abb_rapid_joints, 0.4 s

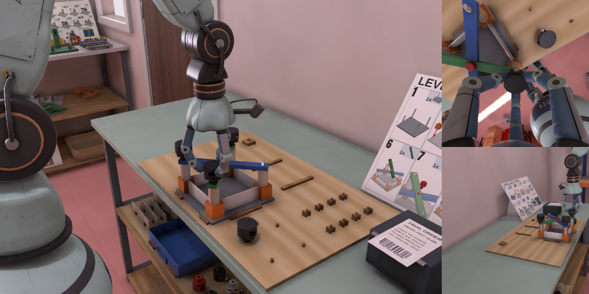R joints 16 5 133 5 33 149, 302 -88 140, 0 0 -100, -98 -20 0, 33, tips 0 -25 146, 21 12 146, -21 13 146. Torso joints 244. Base. Camera -223 -582 517, 67 60 -42, 66 -75 -3
MoveAbsJ [15.7,5.0,133.5,5.0,32.5,148.8], vmax, fine, tool0;
g_MoveTo 33.1;
Set_thumb [0.0,-24.5,146.5];
Set_index [21.1,11.9,145.8];
Set_middle [-21.2,13.2,146.0];
Set_torso [244.3];
Set_base [0.0,0.0,0.0];

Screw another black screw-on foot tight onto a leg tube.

MoveAbsJ [15.5,4.7,133.5,4.8,32.7,157.6], vmax, fine, tool0;
g_MoveTo 18.2;
Set_thumb [0.0,-13.1,142.0];
Set_index [8.4,4.5,139.4];
Set_middle [-9.9,1.8,139.4];
